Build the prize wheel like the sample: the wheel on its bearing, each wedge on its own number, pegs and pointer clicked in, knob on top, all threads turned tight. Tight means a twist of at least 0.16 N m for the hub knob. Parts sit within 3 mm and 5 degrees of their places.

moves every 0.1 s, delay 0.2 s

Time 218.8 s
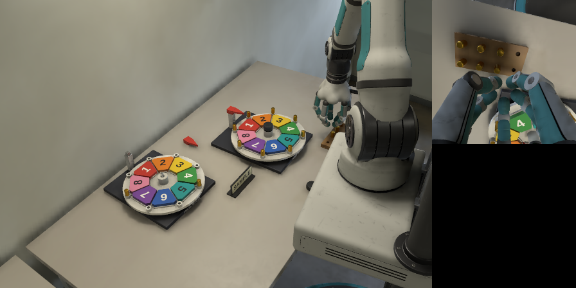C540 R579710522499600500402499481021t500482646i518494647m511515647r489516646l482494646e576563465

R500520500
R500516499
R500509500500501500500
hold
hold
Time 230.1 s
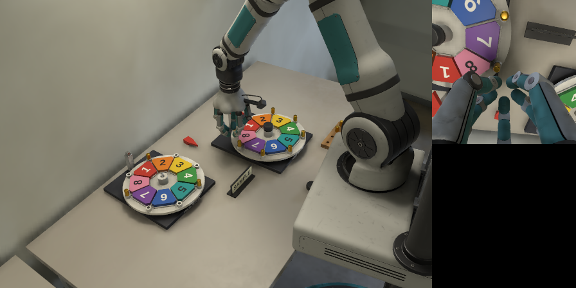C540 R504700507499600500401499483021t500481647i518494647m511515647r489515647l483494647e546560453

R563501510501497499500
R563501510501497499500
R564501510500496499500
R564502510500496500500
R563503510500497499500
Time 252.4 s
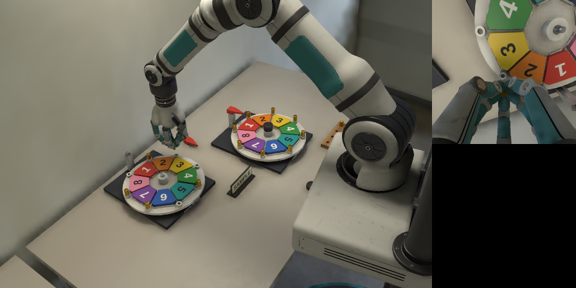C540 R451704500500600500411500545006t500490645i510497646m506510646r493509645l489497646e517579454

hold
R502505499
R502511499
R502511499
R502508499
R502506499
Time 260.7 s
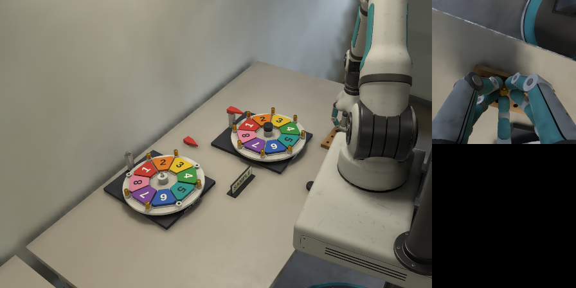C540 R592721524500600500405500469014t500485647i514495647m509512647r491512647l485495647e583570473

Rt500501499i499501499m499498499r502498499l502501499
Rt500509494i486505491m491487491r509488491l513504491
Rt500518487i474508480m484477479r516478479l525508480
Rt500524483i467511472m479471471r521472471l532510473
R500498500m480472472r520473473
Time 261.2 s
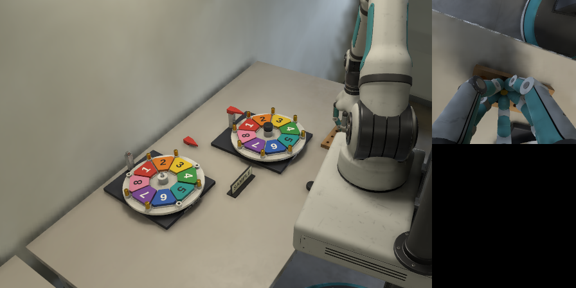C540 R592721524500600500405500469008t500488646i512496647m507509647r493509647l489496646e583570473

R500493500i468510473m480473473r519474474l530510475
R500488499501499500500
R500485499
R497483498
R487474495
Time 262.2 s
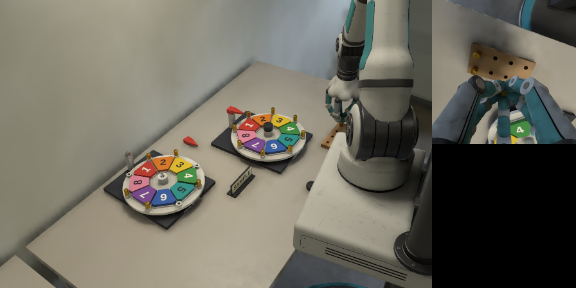C540 R578703520500600501404500473006t500488646i511497646m506509646r494508646l490497645e573558457

R442496480500510501500
R442498480500510501500
R442498480499511501500
R441498480499511501500
R441498480500510501500
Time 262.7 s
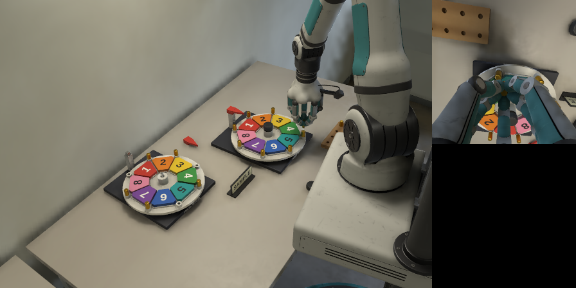C540 R546699510501600501400501491006t500488646i511497646m506509646r494508646l490497645e561556450

R442499480500510501500
R442499480500511501500i468509473l529509476
R442498480500511501500
R442498480499511501500
R441499480499511501500
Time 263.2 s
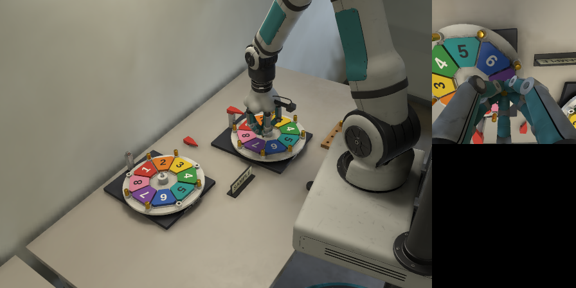C540 R514699500501600501401501511006t500488646i511497646m506509646r494508646l490497645e548557447

R441501480500511501500
R443502481500510501500
R446506482500507501500
R451511483499504501500
R467514489499502501500
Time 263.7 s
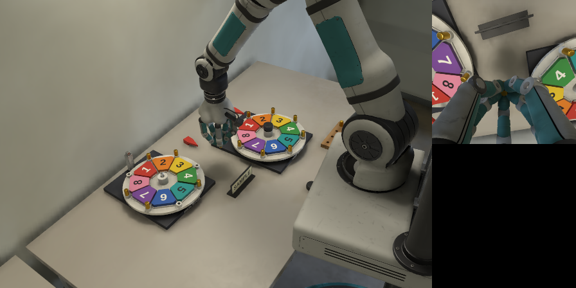C540 R481699491501600501405501530006t500488646i511496646m506509646r494508646l490497645e533563446

R484513495
R495508499
hold
R501499500500500501500
hold
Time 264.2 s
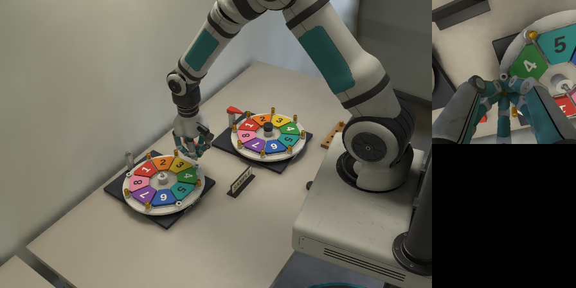C540 R468705487500600500405500533006t500488646i511496646m506509646r494508646l490497645e525568447

R501500500
R502504501
R502508501
R501509501
R501508500i467509472m481473472
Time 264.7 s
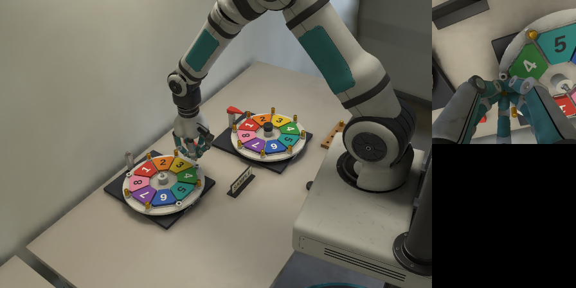C540 R468706487500600500406500533006t500488646i511496646m506509646r494508646l490497645e525569448

R501506500
R501505500
R501503500
R501502500
R501502500
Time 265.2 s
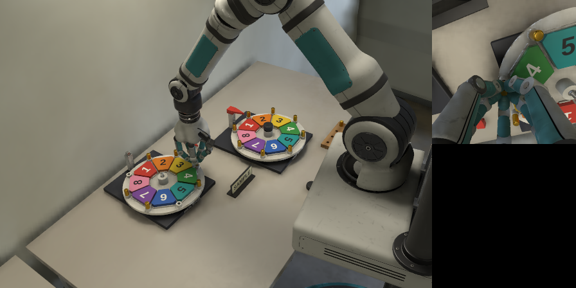C540 R468710487500600500406500533006t500488646i511496646m506509646r494508646l490496645e523570449

hold
hold
hold
R502503500
R502507501
R502510501t501523484i467509472m481473473r519475475l529508477
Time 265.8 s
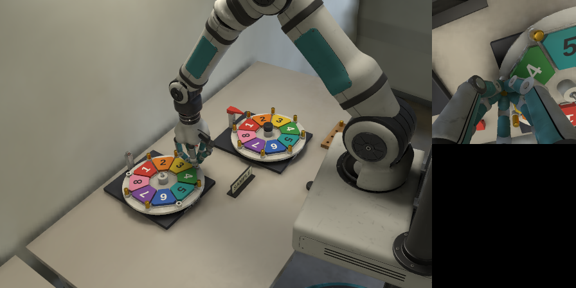C540 R468711487500600500406500533006t500488646i511496646m506509646r494508646l490496645e523571449

R502512500
R502513500
R502512500i469510474r520474473l530510474
R503511499
hold
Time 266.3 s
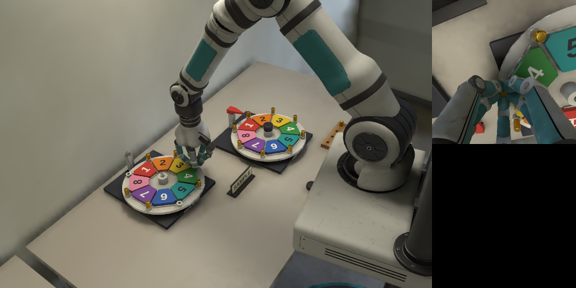C540 R468713487499600500405499533005t500488646i511496646m506508646r494508646l489496645e521572450

R502507499
R502503499
R502499499
R502496499
hold
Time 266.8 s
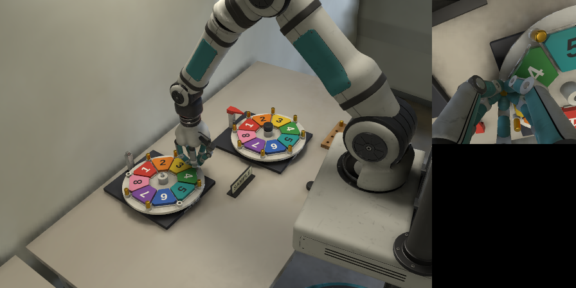C540 R468713487500600500406500533006t500488646i511496646m506508646r494508646l490496645e522572450

R502498500
hold
hold
R501499500
hold
hold
R502499501
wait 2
Rt500518488i475508481m484479481r515479481l524508482
R502499501500501500500t500506497i491503495m494492495r506492495l509503495
Rt500499500i500500501m500499500r500501500l499500500
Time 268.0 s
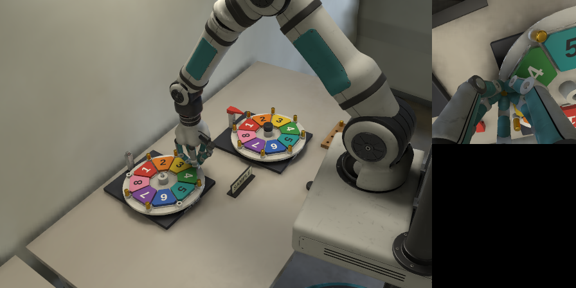C540 R468712487500600500405500533006t500488646i511497646m506509646r494508646l490496645e522571450

Ri500499500m500500499
Rt500499499i500500499m500500499r500500499
Ri500500499m500500499r500500499l500500499
Rt500497499i502499499m501501499r498501499l498499499
R501498500t500497500i503499499m502502499r498502499l496498499
R501493500l497499500
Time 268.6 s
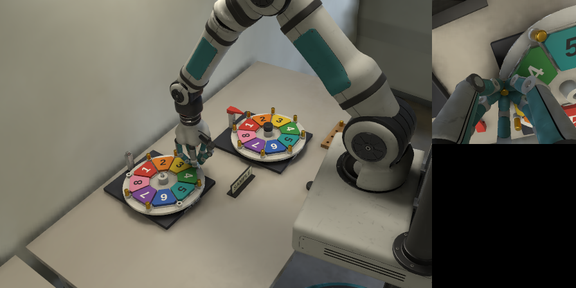C540 R469712487500600500406500534011t500486646i514496647m508511647r493511646l488496646e522571450

R501486500t500500501
R502484500t500500501m501502501r498502501l499500501
R506484502t500499501i501499501r498502501l499500501
R519481508r499502501l498499501
R534479515500502500500m501501500
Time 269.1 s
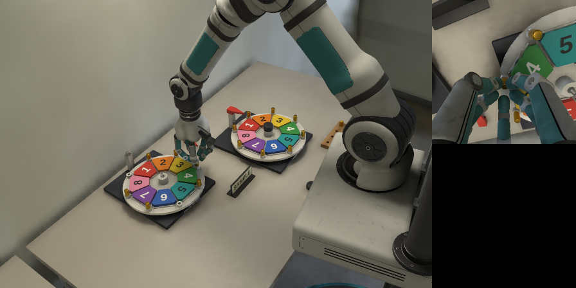C540 R469707487500600500406500534017t500483646i517495646m510513646r490513646l484495646e526568448

R548483521500506500500t500499500
R557491525500510500500
R559497526500513500500
R559500526500514499500
R559501526500515499500
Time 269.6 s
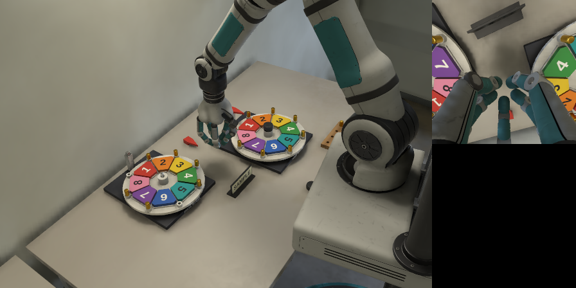C540 R492699497499600500410499544020t500482647i518494647m511514646r490514646l483494646e542560448

R560502527501515499500
R560502526501515499500
R560502526500515500500
R560502526500516500500
R559502526500516499500
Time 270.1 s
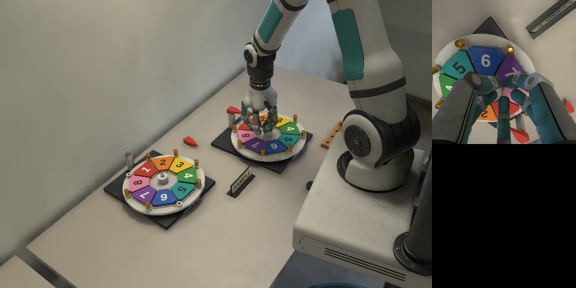C540 R525700510499600500426500567020t500482647i517494647m511515646r490514646l483494646e555558453

R559502526501515499500
R559502527501515499500
R559503527500516499500
R559504527500516499500
R559508526500514499500
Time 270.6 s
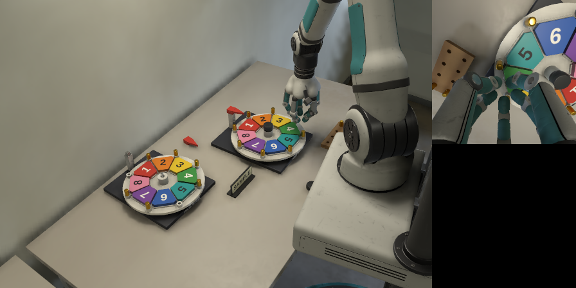C540 R559701524499600500449499586020t500482647i517494647m511515646r490514646l482494646e568560461

R556511525501511499500
R547518521501507499500
R534525515500504499500
R518527508
R505524502
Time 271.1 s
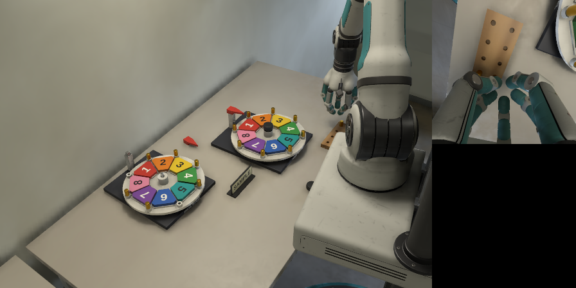C540 R588709535499600500468500595020t500482647i517494647m511515646r490514646l482494646e580569472

R499520500
R499517499
R500510499
hold
hold
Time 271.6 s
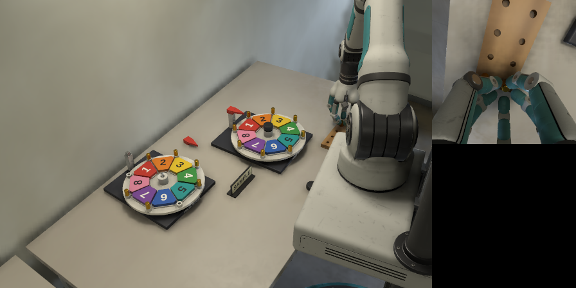C540 R591721537500600500469500595020t500482647i517494647m511515646r490514646l482494646e582575478

hold
hold
R499499499
R498499498
hold
hold
